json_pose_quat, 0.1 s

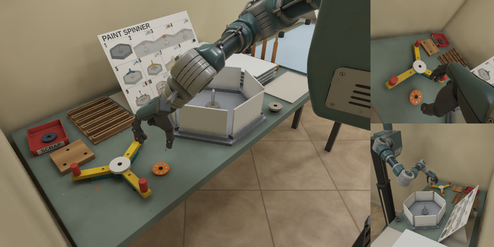R 430 30 104, -1 1 -100, 98 20 -1, 61, tips 15 9 124, 24 85 125, 7 85 125, -10 40 66, -21 39 60. Base. Camera 70 386 529, 47 -64 -60, -82 -56 -5
{"arm": {"position": [0.430, 0.030, 0.104], "rotation": [0.008, -0.634, -0.773, -0.001], "gripper": 0.061, "thumb": [0.015, 0.009, 0.124], "index": [0.024, 0.085, 0.125], "middle": [0.007, 0.085, 0.125], "ring": [-0.010, 0.040, 0.066], "little": [-0.021, 0.039, 0.060]}, "base": [0.000, 0.000, 0.000]}

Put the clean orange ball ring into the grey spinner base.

{"arm": {"position": [0.430, 0.029, 0.063], "rotation": [0.009, -0.613, -0.790, -0.001], "gripper": 0.062}}
